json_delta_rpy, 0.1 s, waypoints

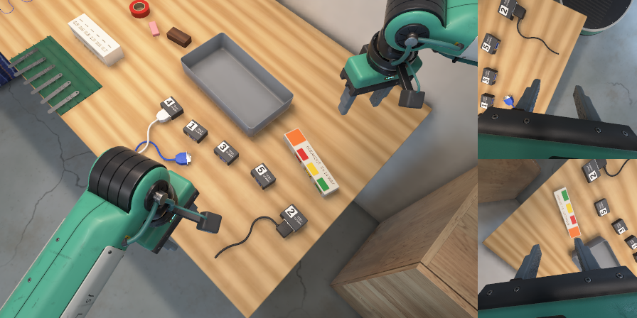R 546 -408 269, 0 0 -100, 40 92 0, 56. L 585 -12 214, -14 -10 -99, -30 95 -5, 56. Camera 427 7 799, 30 -28 -91, -65 -76 2

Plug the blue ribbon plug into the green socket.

{"right": {"position": {"x": 25.2, "y": 28.7, "z": -14.3}, "rotation": {"roll": 0.0, "pitch": 0.1, "yaw": -9.5}}, "left": {"position": {"x": 3.6, "y": 13.7, "z": -17.1}, "rotation": {"roll": -1.8, "pitch": 3.6, "yaw": 6.9}}}
